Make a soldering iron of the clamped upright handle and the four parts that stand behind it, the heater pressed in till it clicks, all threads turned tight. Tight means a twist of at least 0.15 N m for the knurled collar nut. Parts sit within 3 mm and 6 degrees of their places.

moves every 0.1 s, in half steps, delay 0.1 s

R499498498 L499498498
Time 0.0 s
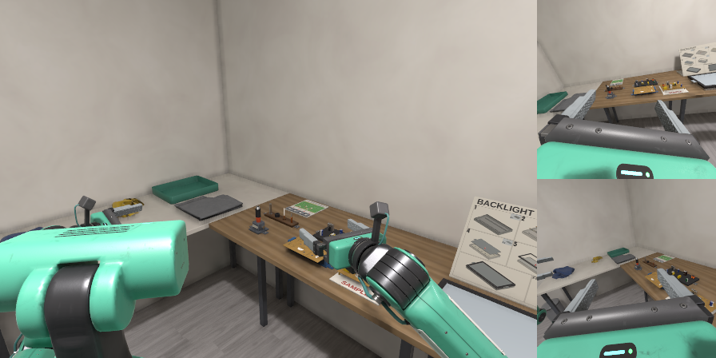C519 R532586401467507594594501533110e609650326 L424592434568508573566536434110e350672406

R499496498 L499496498
R499492498e500496500 L499492498e502496499
R499486498e499488498 L498484497e501488497
R500478496e500480500 L500478496e501482497
R500472496e500474500 L501472497e500476500
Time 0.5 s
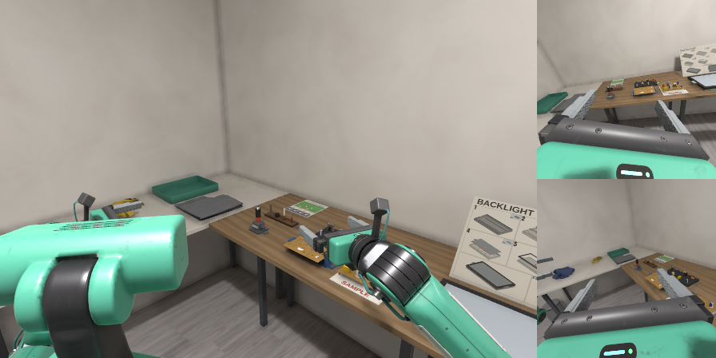C519 R532584402467507594594501533110e609648326 L423590434568508573566536434110e350670406

R499464498e498468501 L499466498e500470500
R499458498e499462503 L499458498e500462500
R498454497e499458506 L498454497e501456502
R498448497e498454508 L498448497e501452506
R499450498e499456506 L499452498e502454503
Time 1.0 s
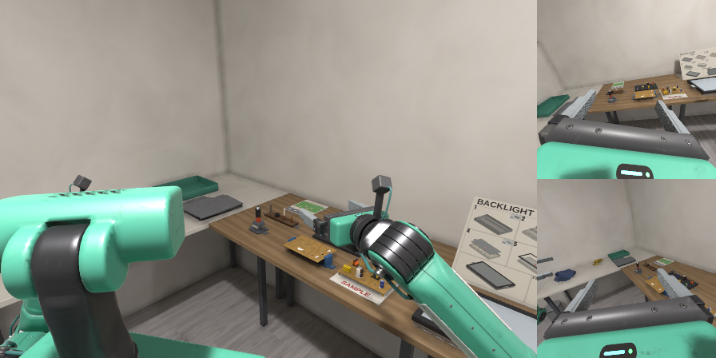C519 R532573401467507594594501533110e609638326 L424579433568508573566536434110e350660406

R499454498e498460501 L499456498e500460500
R499456498e500460500 L499456498e500460500
R499458498e499462498 L499458498e502462499
R501458497e500462500 L499456498e502460499
R501456497e498460501 L501454497e500458500
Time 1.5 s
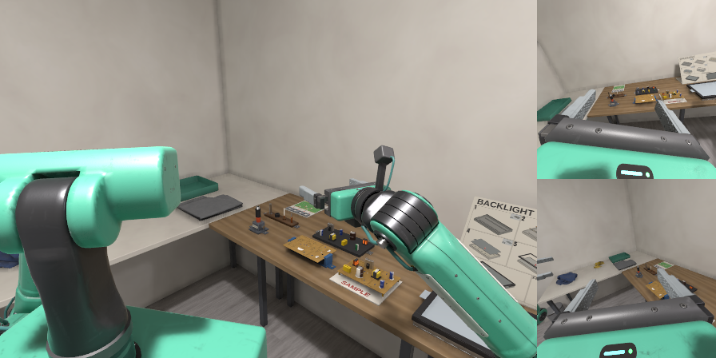C519 R532561402467507594594501533110e609626327 L424567434568508573566536434110e350648407

R499454498e499458503 L500456496e500460500
R498458497e500460500 L498460497e502464499
R498462497e500464500 L499462498e501466497
R499458498e498462501 L499458498e500462500
R499456498e499462503 L499456498e500460500
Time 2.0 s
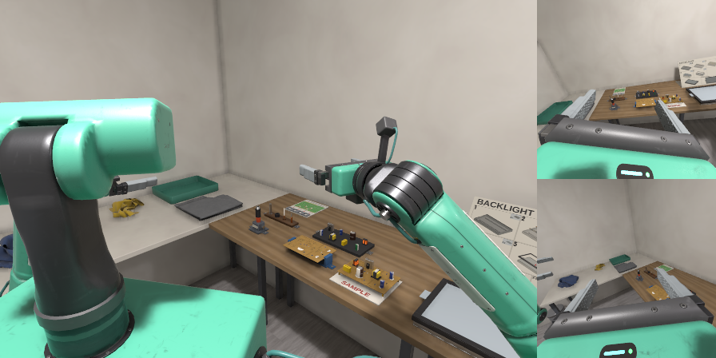C519 R532550401467507594594501533110e609614327 L424556434568508573566536434110e350636407

R499458498e498462501 L498458497e502462499
R498458497e498462501 L498456497e502462499
R500458496e499460498 L499458498e502462499
R501458497e499462498 L499460498e502464499
R499456498e499460503 L501456497e500460500
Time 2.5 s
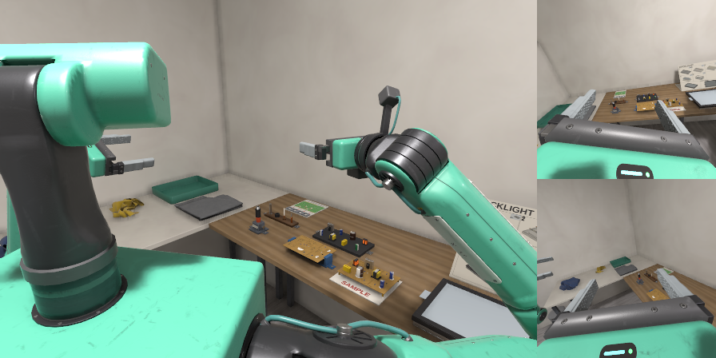C519 R532538401467507594594501533110e609603327 L424544434568508573566536434110e350625407

R499456498e498460501 L500456496e500460500
R498456497e498460501 L498456497e500460500
R498458497e498462501 L498458497e502462499
R498456497e498460501 L499456498e502460499
R499456498e500460500 L499456498e502460499
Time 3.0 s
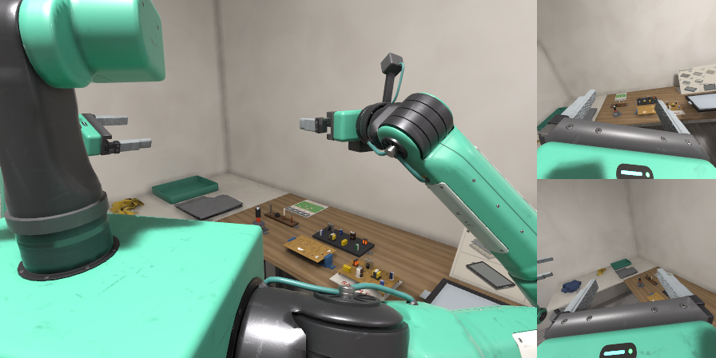C519 R532527402467507594594501533110e609591327 L424533434568508573566536434110e350613407

R499454498e500458500 L499454498e500458500
R501456497e500460500 L498456497e500460500
R500458496e498462501 L498458497e502462499
R498456497e499460503 L500456496e503460501
R498456497e498460501 L501458497e502462499
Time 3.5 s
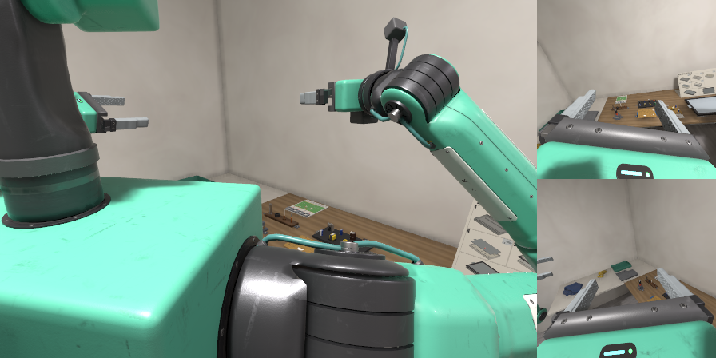C519 R532515401467507594594501533110e609580327 L423521434568508573566536434110e350602407

R499454498e498458501 L499454498e500458500
R499456498e500460500 L498456497e500460500
R498460497e500464500 L498460497e501464497
R498458497e498462501 L499456498e502460499
R498456497e498460501 L499456498e502460499
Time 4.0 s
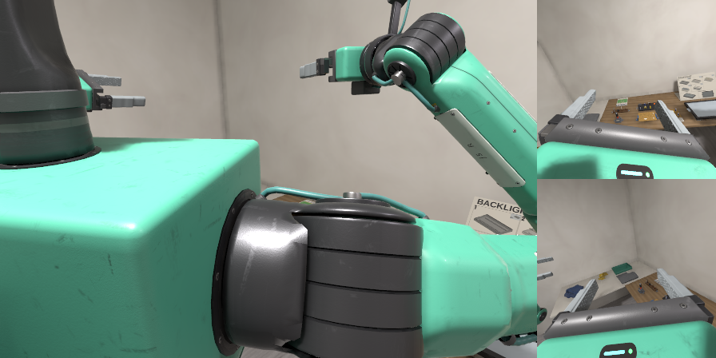C519 R532503402467507594594501533110e609568327 L424509434568508573566536434110e350590407

R501458497e499462498 L498460497e501464497
R501464497e500466496 L498466497e501470494
R498472497e500472496 L500472496e500476493
R498478497e499480498 L501478497e502482496
R498486497e498490501 L499484498e502488499
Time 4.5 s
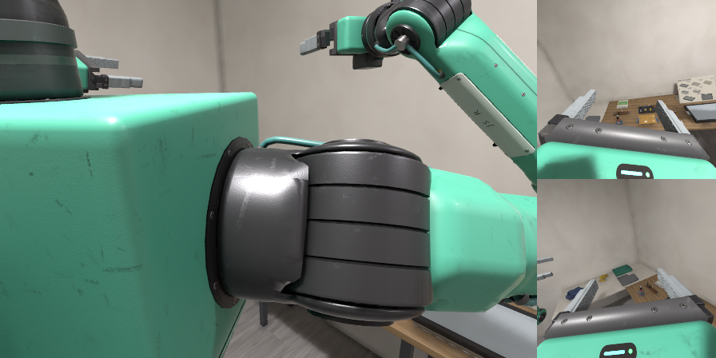C519 R532494401467507594594501533110e609558326 L424500434568508573566536434110e350580406

R499492498e499496503
R499496498
hold
hold
B501501500
B504503498
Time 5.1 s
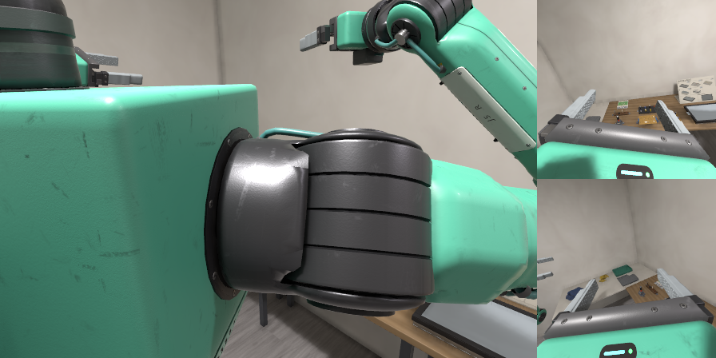C519 R532493402467507594594501533110e609556326 L424499434568508573566536434110e350579406

B508507494
B514512490
B519517487
B524521484
B528524481
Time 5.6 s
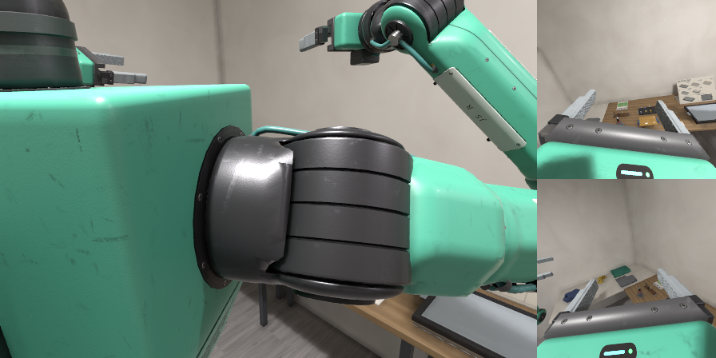C519 R532493406470507595595501530110e607556328 L425499441570508571564536432110e350579415

B533527479
B537531476
B540534473
B544537471
B547539470
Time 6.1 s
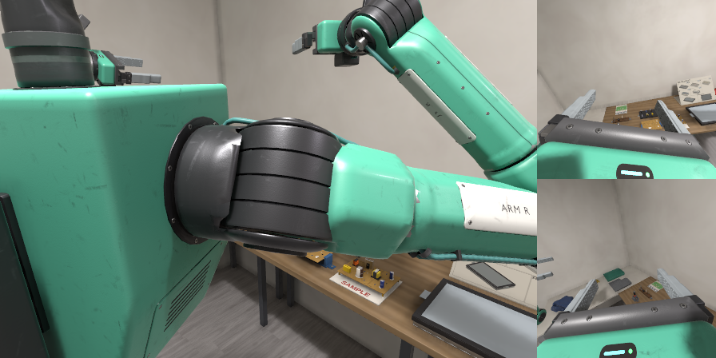C519 R531493421478507597598501522110e599556337 L427499465576508565558536427110e350579446

B550541468
B551542466
B553544465
B554545464
B556546464
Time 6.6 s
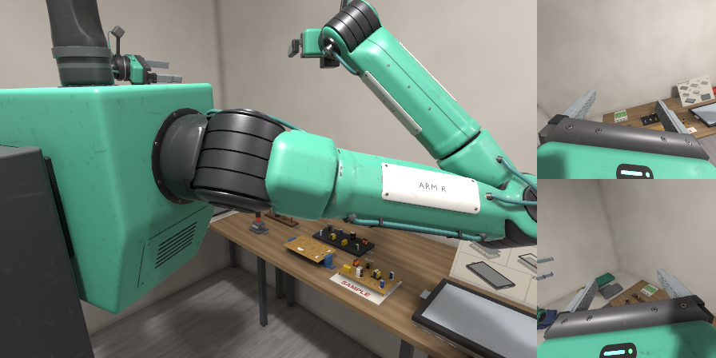C519 R531493443490507599600501510110e588556351 L434499500583508555549536420110e355579491

B556546464
B555545464
B554544464
B552543466
B551542467
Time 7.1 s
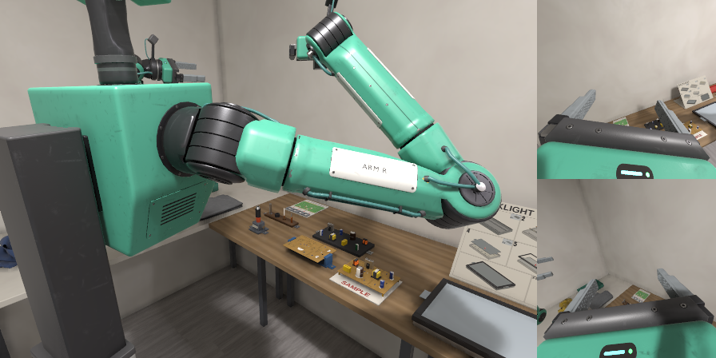C519 R535493468504507600600501496110e579556368 L446499538590508542537536414110e368579538

B548540468
B545538470
B543536472
B539532474
B534529477
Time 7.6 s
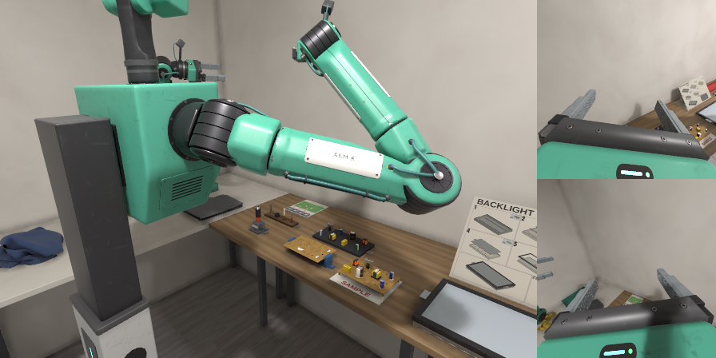C519 R541493487516507598599501484110e573556383 L461499567595508531527536410110e384579578

B530526480
B526522483
B521518486
B516514489
B511510492
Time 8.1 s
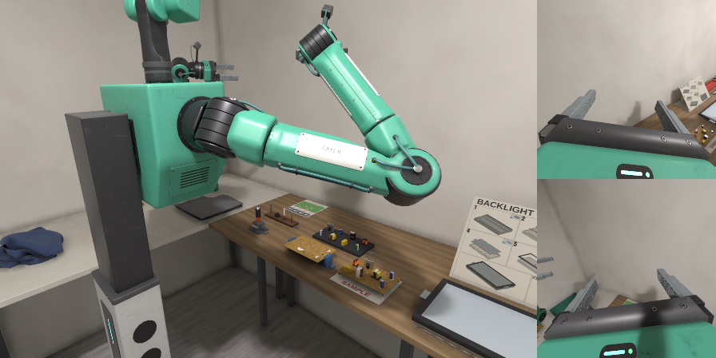C519 R546493499523507597597501477110e570556393 L473499585597508524520536409110e396579601

B506505496
hold
hold
hold
hold
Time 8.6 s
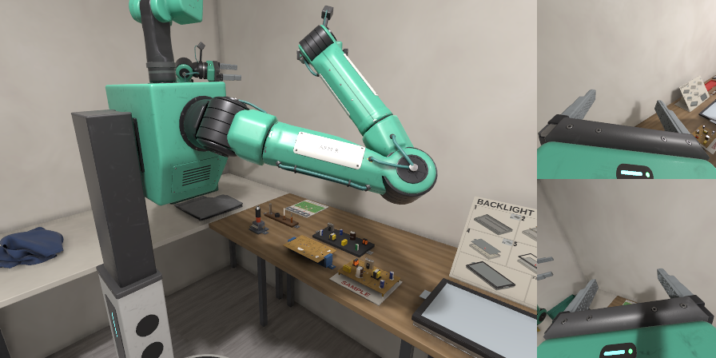C519 R547493501525507597597501475110e570556395 L475499588597508523519536409110e398579606

hold
hold
hold
hold
L498498497
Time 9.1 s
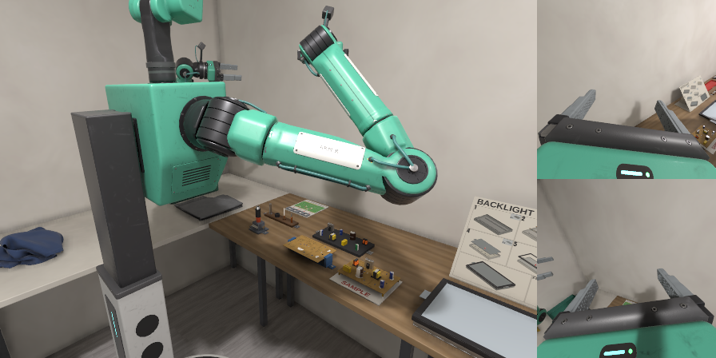C519 R548493501525507597597501475110e570556395 L475499588597508523518536408110e398579605

L502502499
L512512500499502503500e493504497
L524526501497502507500e483502499
L539542502495502510500e477502500
L550562502491504513500e470504497
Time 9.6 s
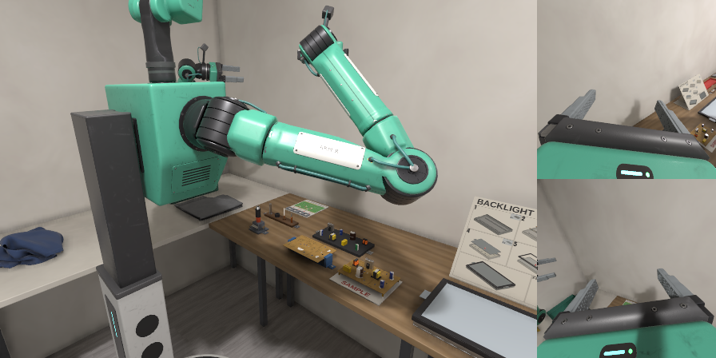C519 R548493501525507597597501475110e570556395 L479502588597511522517535408110e397579605

L559584501491506515500e459506495
L562606501490504518500e452504495
L561630500488504522500e452502495
L557654497485506526500e449502494
L546672495485506526500e444498493
